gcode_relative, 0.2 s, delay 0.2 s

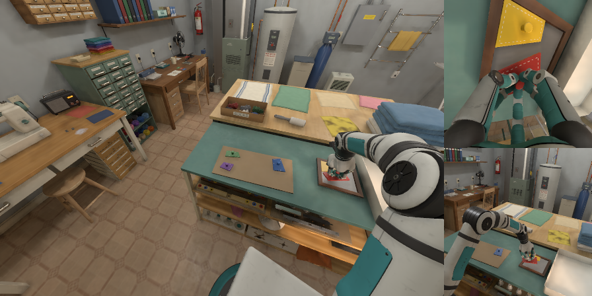R 694 -23 81, 24 -28 -93, -43 -89 15, 11, tips 0 -12 146, 14 -4 147, 9 12 147, -7 10 146, -12 -4 146. Base. Camera 11 231 702, 59 38 -71, 54 -84 0

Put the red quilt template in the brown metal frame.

G91 G1 X3.6 Y-21.6 Z-0.9 A0.1 B0.1 C-8.0 S0.0
